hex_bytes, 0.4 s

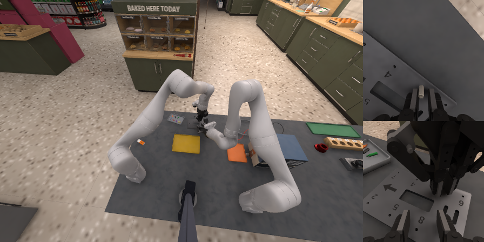R 157 792 572, -35 54 77, 91 0 41, 34. L 157 787 644, 0 100 0, 79 0 61, 11. Camera 820, 0 78 62, 100 0 0

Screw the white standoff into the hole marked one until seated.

7FE8037FD7FF80080199987179380280D7FC790DF0
